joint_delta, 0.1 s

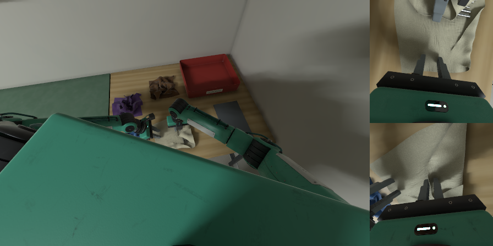R joints 41 -5 -79 72 42 -84 44, 444 173 26, -3 6 -100, 49 -87 -7, 12. L joints 8 63 -57 111 53 -32 -19, 385 270 17, 26 -46 -85, -87 -49 0, 30. Torso joints 787. Base. Head 18 62. Camera 115 23 779, 44 14 -88, 31 -95 0

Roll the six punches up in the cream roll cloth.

R502498500500499495502510 L500498499497500499499500 B500500500 E499500
